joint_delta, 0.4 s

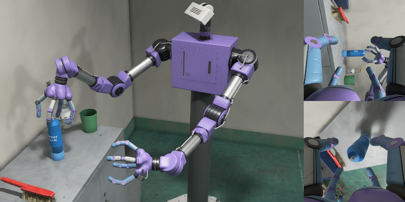R joints 57 27 71 69 -139 -72, 743 -536 237, 33 -12 -94, -35 91 -24, 127, tips 0 -74 179, 73 0 179, 0 73 179, -73 0 179. L joints 49 -13 33 -114 70 -74, 811 -155 126, 34 -94 0, 64 23 73, 129, tips 0 75 179, 74 0 178, 0 -74 178, -74 -1 178. Camera 1932 601 1089, -81 -40 -44, -44 90 -2

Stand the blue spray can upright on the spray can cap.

R511517594605387597502t500499500i502500500m500502500r498500500 L500500500500500500501t500500499i500500500m500500500r500500500
